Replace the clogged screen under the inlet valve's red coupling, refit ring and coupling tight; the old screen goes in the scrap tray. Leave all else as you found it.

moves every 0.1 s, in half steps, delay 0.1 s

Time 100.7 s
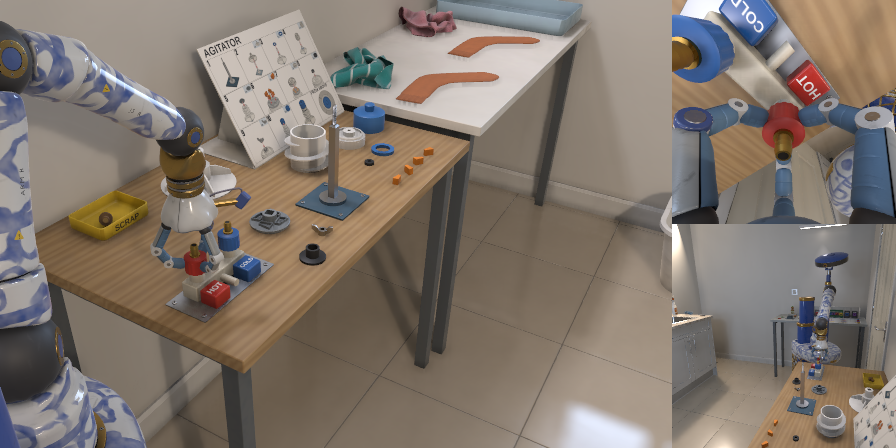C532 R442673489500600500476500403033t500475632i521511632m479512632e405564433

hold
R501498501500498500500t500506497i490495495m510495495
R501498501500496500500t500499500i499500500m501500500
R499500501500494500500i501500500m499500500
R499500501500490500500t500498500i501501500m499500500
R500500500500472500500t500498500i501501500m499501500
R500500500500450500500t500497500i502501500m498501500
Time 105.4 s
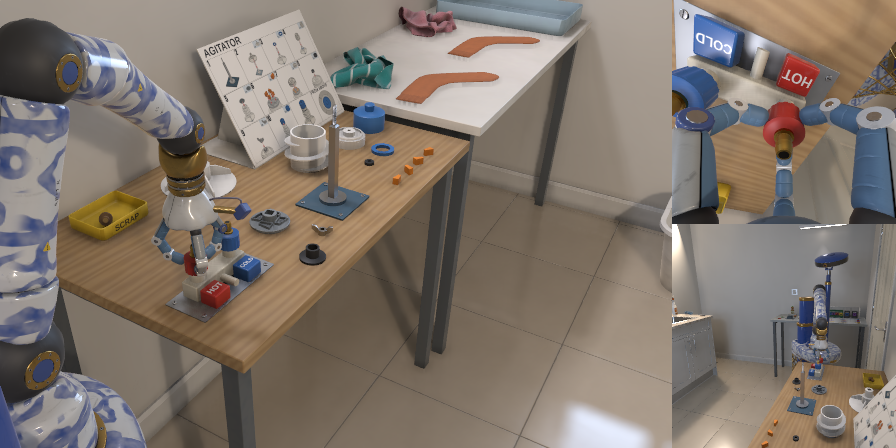C532 R442672489500600500427500431036t500475633i523513633m477514633e421562426

R499500501501604501500t500509493i483491489m517490489
R500500500500604500500t500516489i475487481m524486482
R500500500500606500500t500517489i474487480m524487482
R500498500501606501500
R500498500501606501500
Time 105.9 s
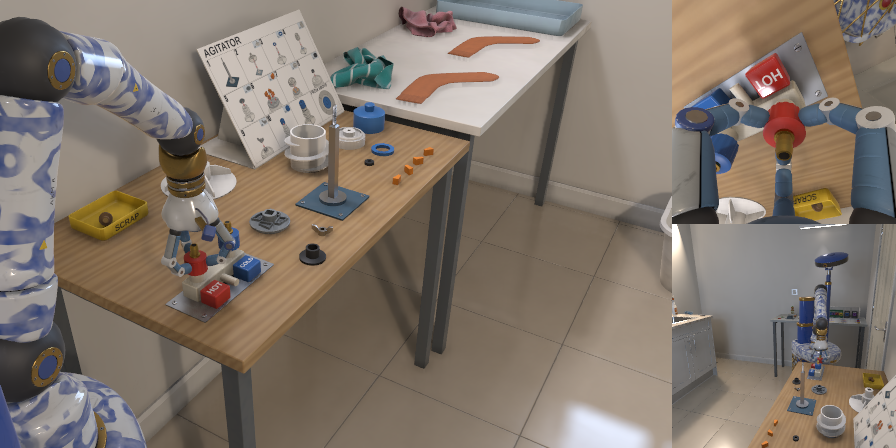C532 R442673489500600500404500528032t500476632i522512632m479512632e419562427

R499498501501604501500
R499498501501604501500
R499498501501606501500
R500498503501606501500
R500498503501606501500
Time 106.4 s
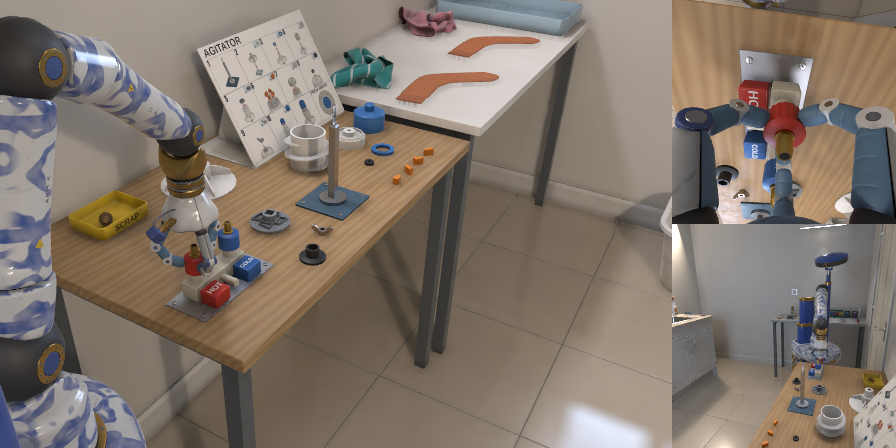C532 R442673489500600500458500591032t500476632i522512632m479512632e417562428

R500498503501604501500
R500498503501604501500
R500498503501606501500
R500498503501606501500
R500498503503606500500
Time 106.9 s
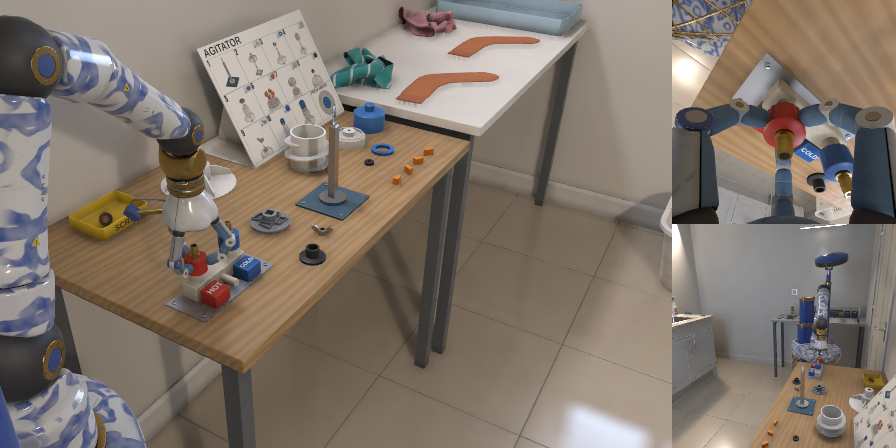C532 R442673489500600499550500587032t500476632i522512632m478512632e415562429

R500498503503606500500m525488481
R501498501501606501500
R501498501501602501500
R501498501503594500500
R501498501503582500500
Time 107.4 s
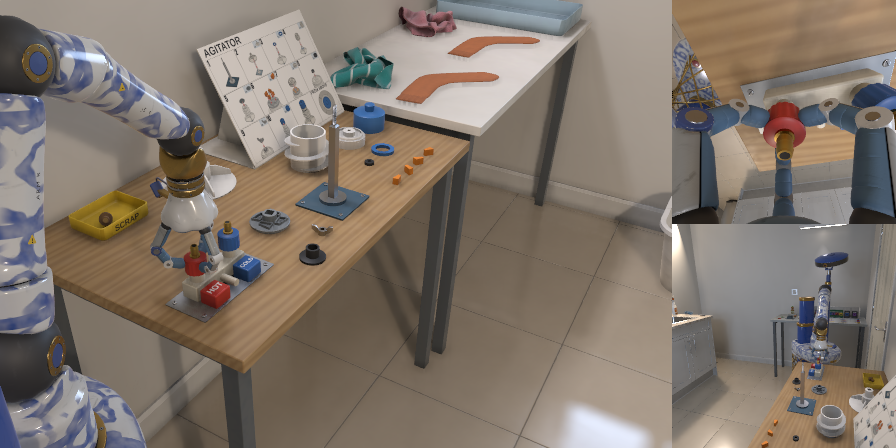C532 R442673489500600500600500506032t500476632i522512633m479512632e412563430

R501498501501570501500
R501498501501562501500
R501498501501552499500i474487480m525489482
R501498501501542499500
R501498501500538500500
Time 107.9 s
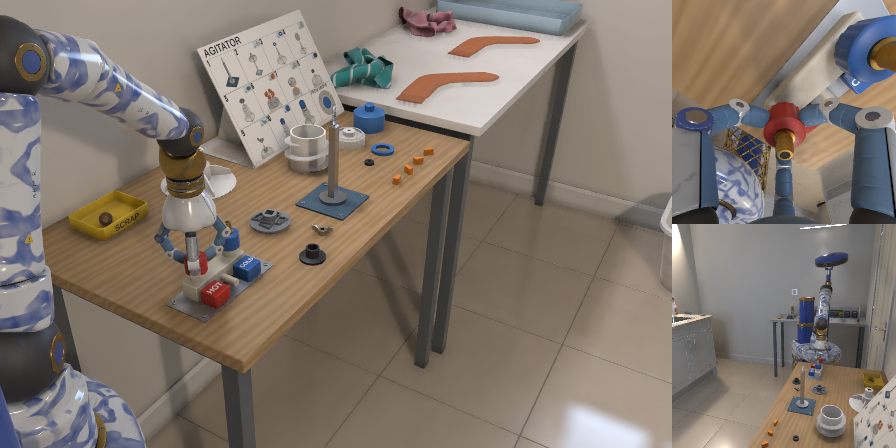C532 R442673489500600500592500461032t500476632i522511633m479512632e411563430

R501498501501538501500
R501498501501538501500
R501498501500538500500
R501498501500538500500
R501498501500540500500
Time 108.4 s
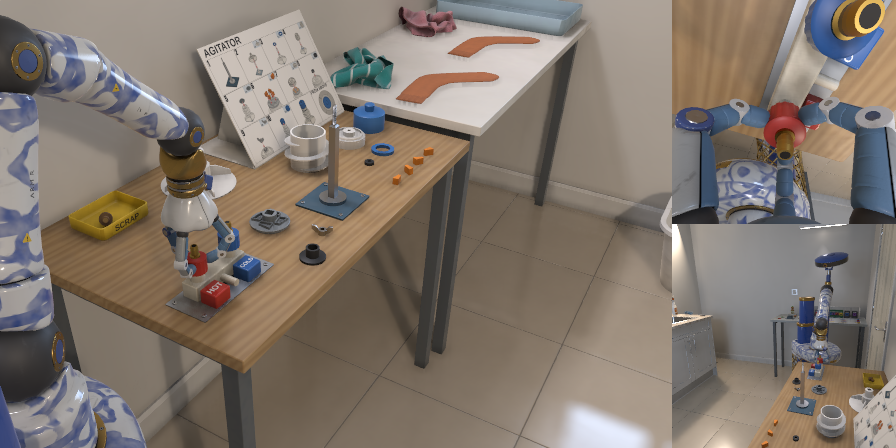C532 R442673489500600500574500433032t500476632i523511633m480513632e409563431

R501498501500540500500i472489479
R501498501500538500500
R501498501500538500500
R501498501501538501500
R501500501501530501500i471492479m522484482
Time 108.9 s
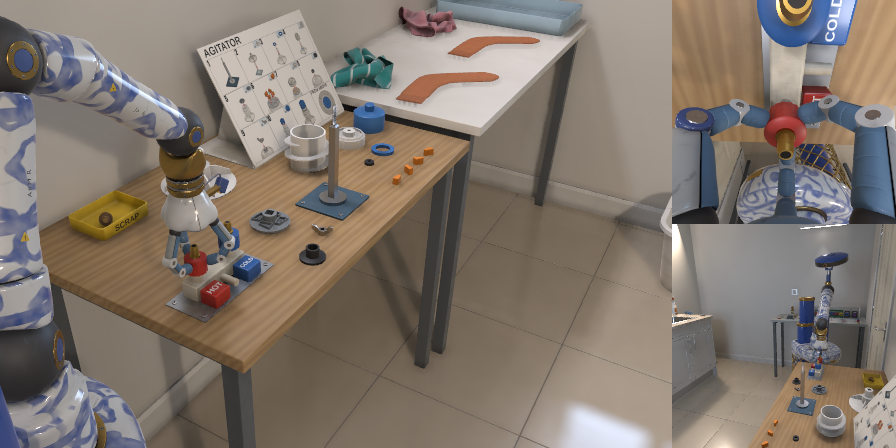C532 R442673489500600500544500410033t500477632i524508632m481517632e408563432

R503500500501520499500
R503500500501516499500i469494479m521481482
R501500501500514500500
R501500501500514500500
R500500500500514500500i469495479m520480483
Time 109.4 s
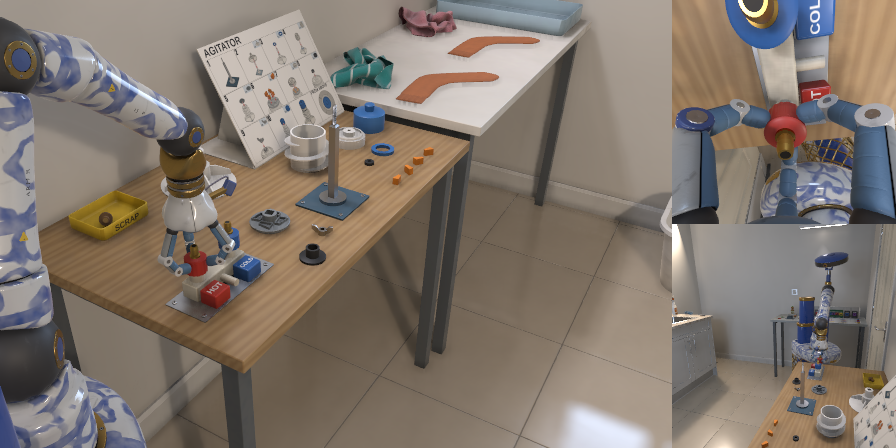C532 R442673489500600500534500406033t500477632i524508633m482518632e408563432

R500500500500496500500
Ri468496479m519478482
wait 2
Ri469496479
Rt500510494i479495488m514486490
Rt500502499i496499499m503497499
R499498499t500499500i501500500m500500501
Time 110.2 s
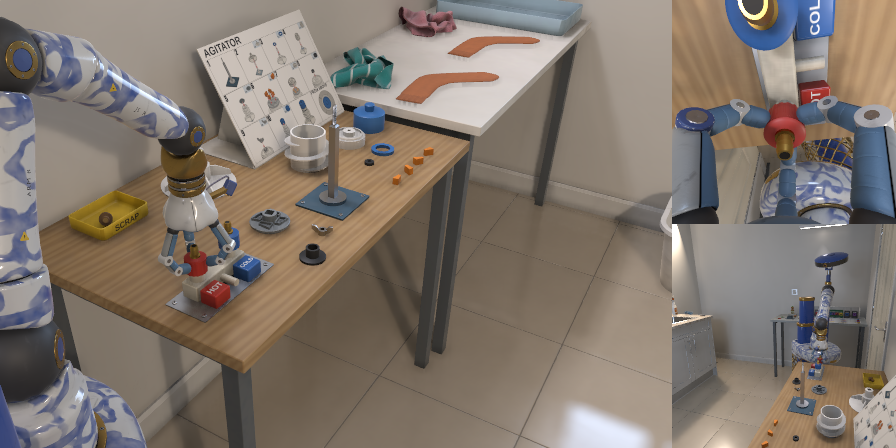C532 R442673489500600500536500407033t500477632i523509633m481517632e408563432

R500496500t500498500i501501500m499501500
R500496500t500498500i501502500m498501500
R500494500t500498499i501502499m497501499
R500488500t500493501i505505500m492502501
R500478500t500491506i509509507m488503508
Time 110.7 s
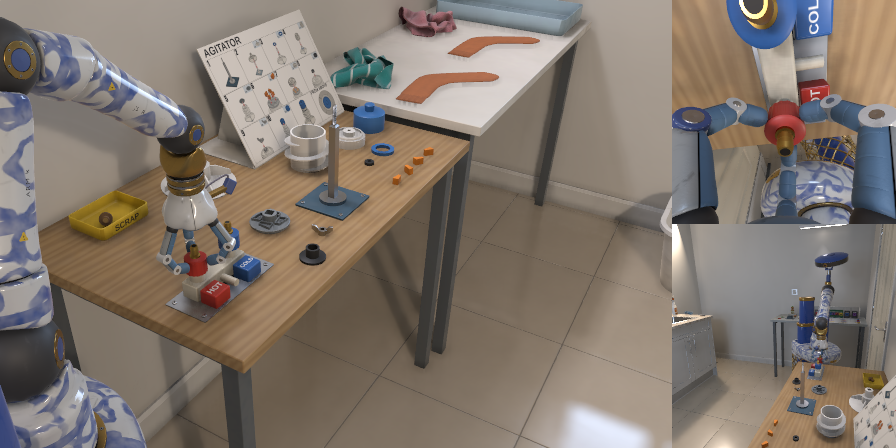C532 R442672489500600500536500407041t500472632i526511633m477519633e408563431

R499470499t500490508i508508508m489502508
R499464499m493500506
R499462499t500496503i501502502
R499458496t500498502
R495452485
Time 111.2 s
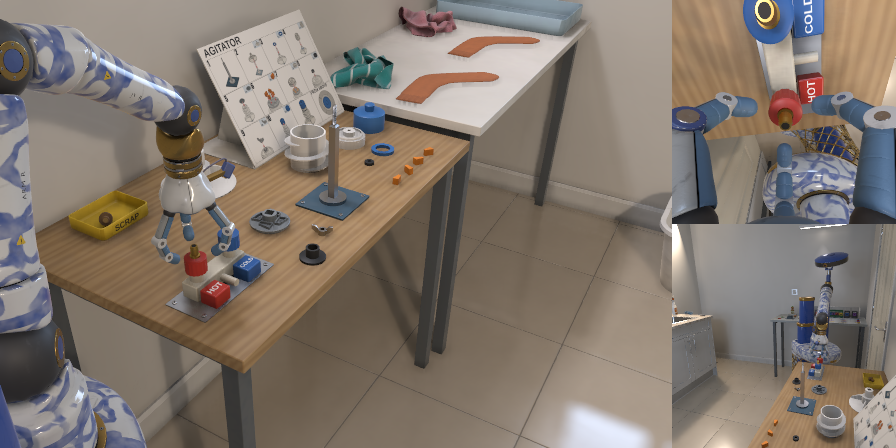C532 R442662489500600500536500407061t500462640i534519641m466520641e408561425

R488440469t500501500
R482430455t500501499
R478430442t500499500
R478440442
R481454451
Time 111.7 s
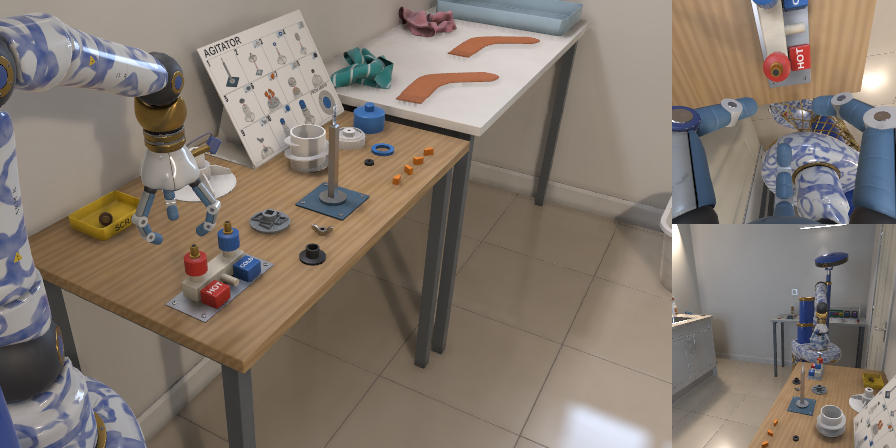C532 R438646477501600501536501407062t500461641i534519641m466520641e413557403

R487472465
R493488482499500501500
hold
hold
hold
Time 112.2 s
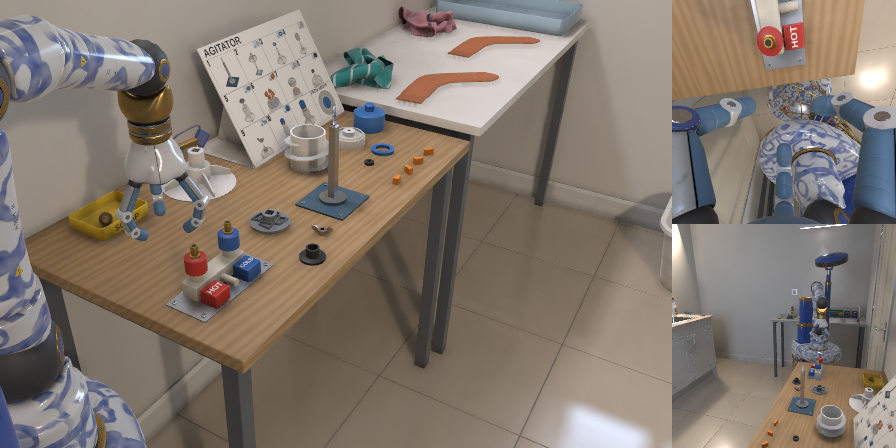C532 R436642473500600500536500407062t500461641i534519641m466520641e415557396

hold
hold
hold
hold
hold
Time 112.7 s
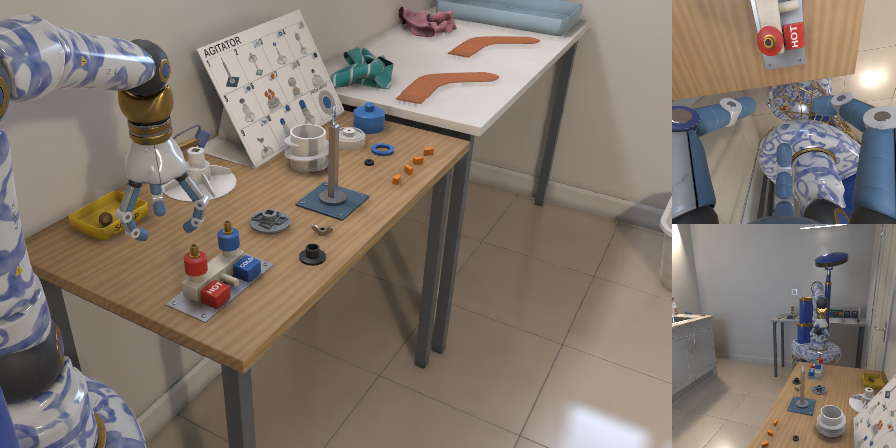C532 R436642473500600500536500407062t500461641i534519641m466520641e415557397

hold
hold
hold
hold
hold
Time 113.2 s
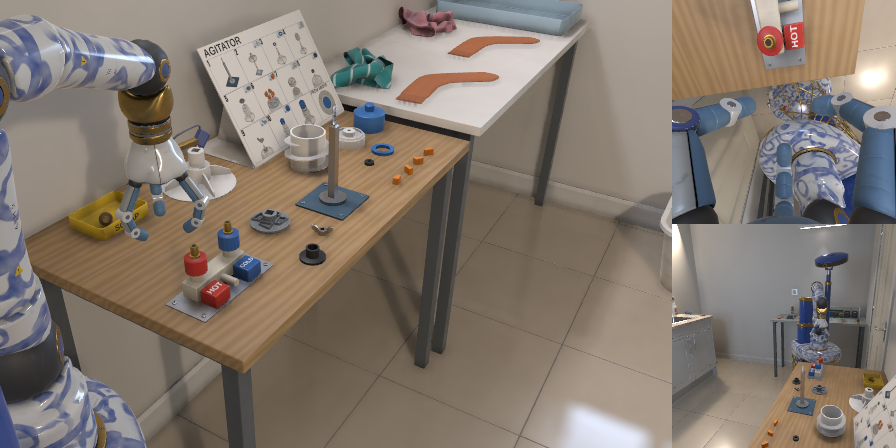C532 R436642473500600500536500407062t500461641i534519641m466520641e415557397

done
